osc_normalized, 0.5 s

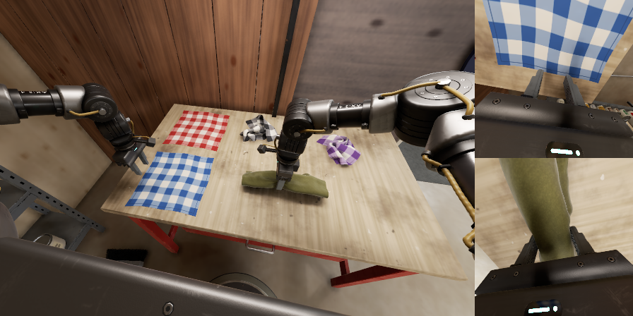R 521 -73 873, 1 0 -100, 100 0 1, 61. L 466 455 889, 0 0 -100, -100 -1 0, 41. Base. Camera 126 15 1448, 63 12 -77, 18 -98 0

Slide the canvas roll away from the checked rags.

[-0.169, -0.413, 0.026, 0.000, 0.000, 0.000, 0.00, 0.000, 0.000, 0.000, 0.000, 0.000, 0.000, 0.25, 0.000, 0.000, 0.000]
